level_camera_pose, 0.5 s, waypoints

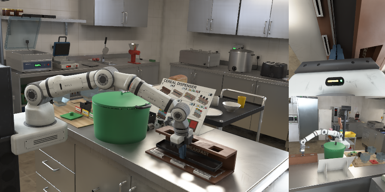R 210 592 1250, 15 98 14, 68 -20 70, 2. Base. Camera 641, 1 25 97, 100 -5 0
R553648562515598514568480570002 B500500500

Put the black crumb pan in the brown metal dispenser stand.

R553650562511599509570486570000
